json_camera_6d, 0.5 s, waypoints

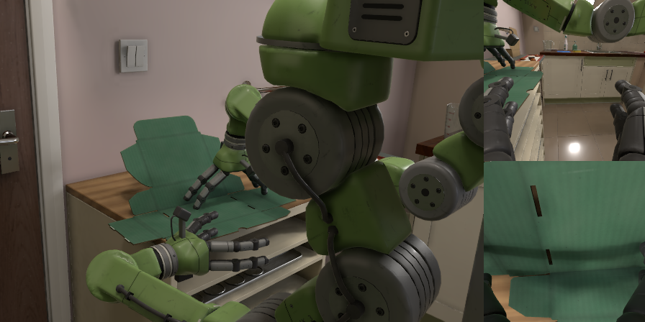R -38 94 1237, -16 89 43, -82 12 -56, 126, tips 21 -99 128, 18 96 133, -18 102 129, -18 -102 129. L -12 146 959, 76 -16 63, 65 25 -72, 126, tips 18 74 146, 18 -74 147, -18 -74 147, -18 74 146. Base. Camera 1327, 5 -96 -29
{"right": {"position": [-0.038, 0.094, 1.237], "rotation": [0.554, 0.447, -0.702, -0.816, 0.125, -0.564], "gripper": 0.126, "thumb": [0.021, -0.099, 0.128], "index": [0.018, 0.096, 0.133], "middle": [-0.018, 0.102, 0.129], "ring": [-0.018, -0.102, 0.129]}, "left": {"position": [-0.012, 0.146, 0.959], "rotation": [0.042, -0.955, -0.293, 0.647, 0.250, -0.721], "gripper": 0.126, "thumb": [0.018, 0.074, 0.146], "index": [0.018, -0.074, 0.147], "middle": [-0.018, -0.074, 0.147], "ring": [-0.018, 0.074, 0.146]}, "base": [0.000, 0.000, 0.000]}

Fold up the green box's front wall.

{"right": {"position": [-0.040, 0.112, 1.235], "rotation": [0.607, 0.446, -0.658, -0.775, 0.147, -0.615], "gripper": 0.126, "thumb": [0.019, -0.101, 0.127], "index": [0.018, 0.103, 0.127], "middle": [-0.018, 0.102, 0.129], "ring": [-0.018, -0.102, 0.129]}, "left": {"position": [0.004, 0.161, 0.965], "rotation": [0.047, -0.957, -0.287, 0.654, 0.247, -0.716], "gripper": 0.126, "thumb": [0.018, 0.073, 0.147], "index": [0.018, -0.074, 0.147], "middle": [-0.018, -0.074, 0.147], "ring": [-0.018, 0.074, 0.147]}, "base": [0.000, 0.000, -0.001]}
